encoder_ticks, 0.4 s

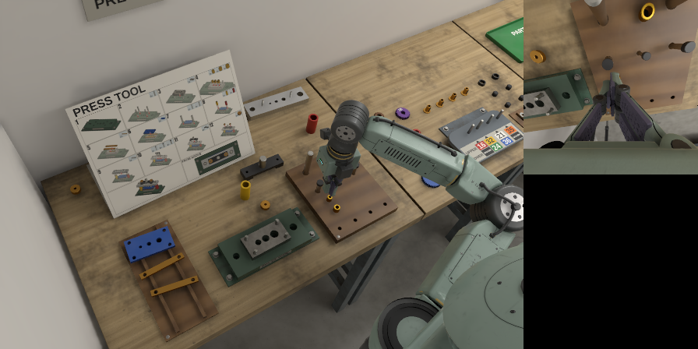R joints 88 104 -73 112 110 -100 -130, 600 -206 946, 0 1 -100, -37 -93 -1, 0. Torso joints 600. Base. Camera 250 397 1931, 40 -41 -82, -65 -76 6
3045,3232,1219,3321,3303,911,568,0,600,0,0,2048

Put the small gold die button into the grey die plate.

3056,3216,1202,3323,3274,915,522,0,601,0,0,2048
